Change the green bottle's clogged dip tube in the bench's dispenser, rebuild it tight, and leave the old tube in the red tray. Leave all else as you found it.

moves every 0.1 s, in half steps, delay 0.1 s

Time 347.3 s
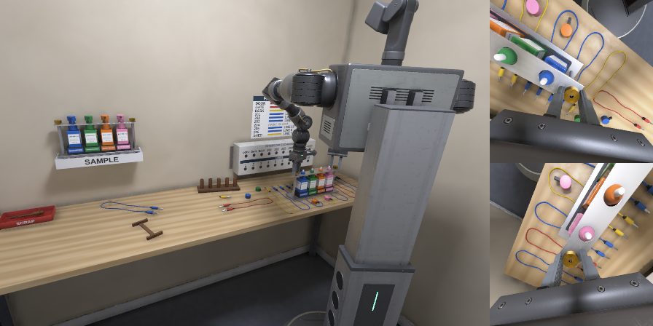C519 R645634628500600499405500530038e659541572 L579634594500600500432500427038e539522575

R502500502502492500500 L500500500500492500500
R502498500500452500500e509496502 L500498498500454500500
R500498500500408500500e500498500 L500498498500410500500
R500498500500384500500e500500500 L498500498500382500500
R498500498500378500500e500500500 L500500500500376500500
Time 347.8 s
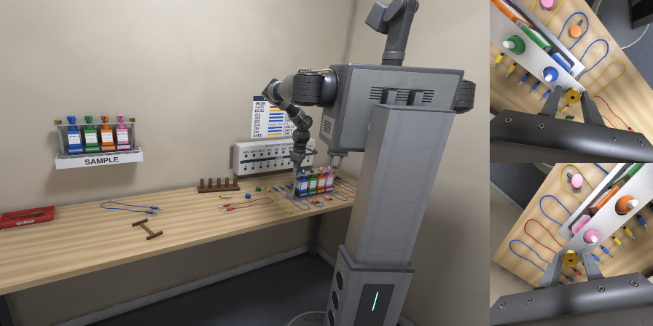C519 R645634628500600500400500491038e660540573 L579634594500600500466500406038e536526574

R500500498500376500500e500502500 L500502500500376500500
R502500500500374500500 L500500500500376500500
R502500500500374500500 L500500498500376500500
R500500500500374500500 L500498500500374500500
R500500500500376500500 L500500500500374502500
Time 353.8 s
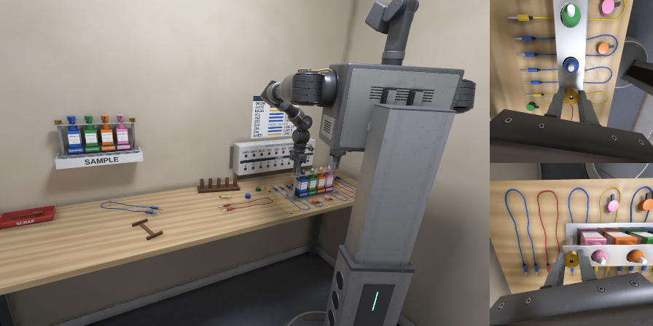C519 R646634628500600500415500448025e661541573 L580634593500600500509500400025e536525575

R495498503500574500500 L498498502500570500500
R496498501500564500500e500498500 L498498502500560500500
R496498501500556500500 L498498502500552500500e504494501
R496498499500544500500e504496499 L498498502500542500500
R496498499502532500500 L499498504500532500500e493508497
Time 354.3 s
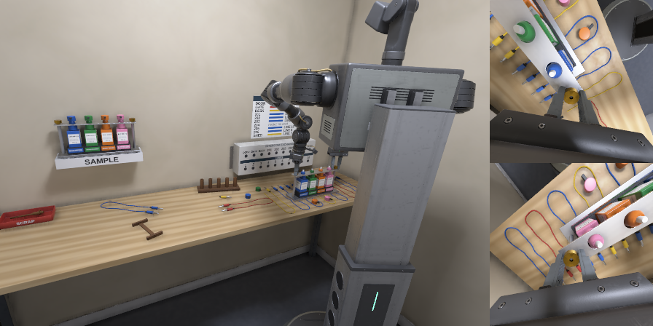C519 R646634628500600499400500495027e660541573 L580634593500600500463500407025e536525575

R496498499500522502500 L499498504500522500500
hold
hold
R496498499500500500500 L501498504502506500500
hold
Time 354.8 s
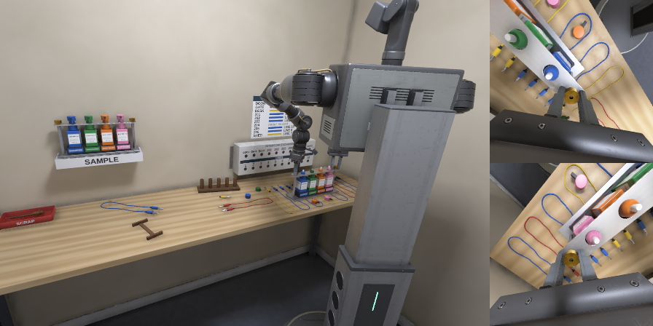C519 R646634628500600500400500505027e661540573 L579634593500600500455499411025e536526574

hold
R496498499500500500511
hold
hold
hold
hold
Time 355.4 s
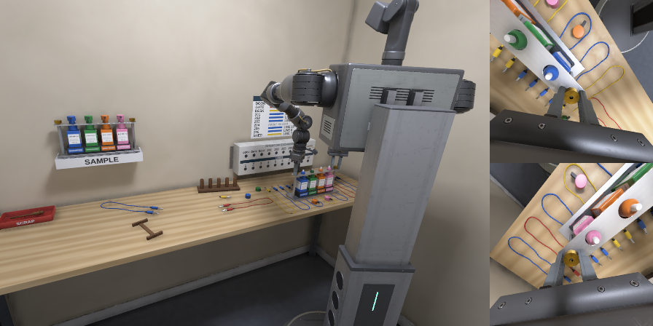C519 R646634628500600500400500505026e661540573 L579634593499600500454500411025e536526574

hold
R502500500500494500500
R502502502500470500500
R502502502500448500500
R500500500500456500500
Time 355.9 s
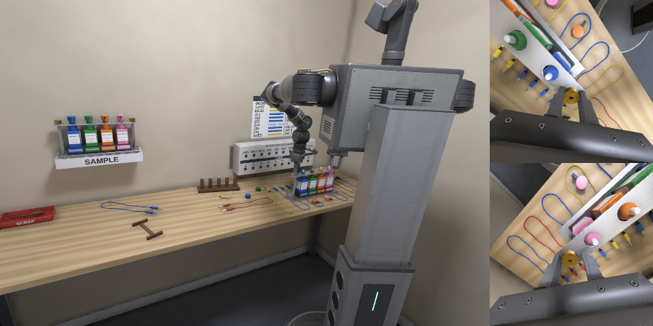C519 R645634628500600500400500493038e662539574 L579634593500600500454500411025e536526574

hold
R500500500
hold
R500500500500500500462
hold
hold
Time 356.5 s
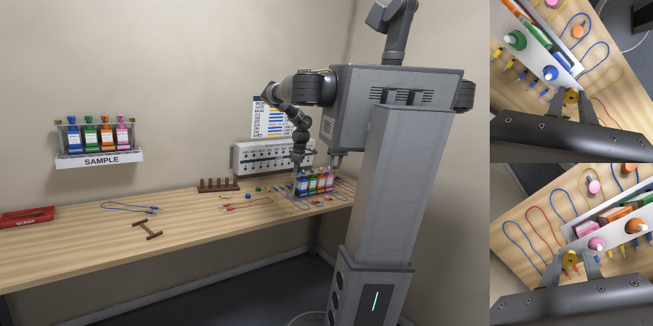C519 R645634628500600500402500478038e664539574 L579634593500600500454500411025e536526574

hold
hold
hold
R496500501500504500500
R496500501500522500500
R496500501500542500500
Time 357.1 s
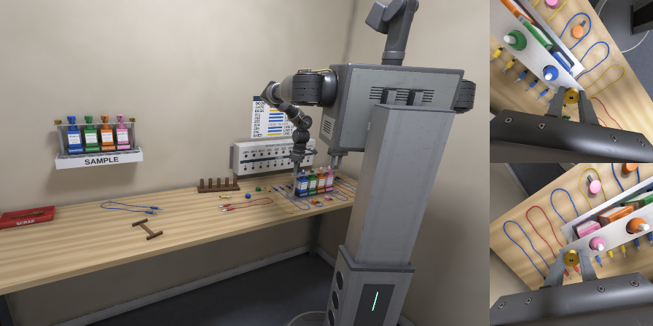C519 R646634628500600500402500482027e663539574 L579634593500600500454500411025e536526574

R496500499500550500500
R498500498498544500500
R496500499498534502500e491504496
R496500499500526500500
hold
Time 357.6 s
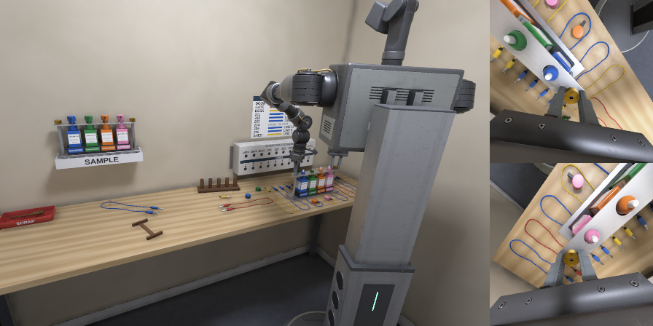C519 R646634628500600500401500514026e660541573 L579634593500600500454500411025e536526574

hold
hold
R496500501500500500512
hold
hold
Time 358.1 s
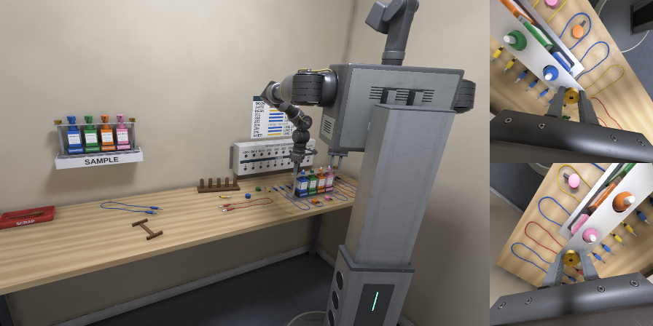C519 R645634628500600500401500516038e659541573 L579634593500600500454500411025e536526574

hold
R502502500500478500500
R502502500500436500500e509498504
R502500502500402500500e504500501
R500500500500386500500e500502500
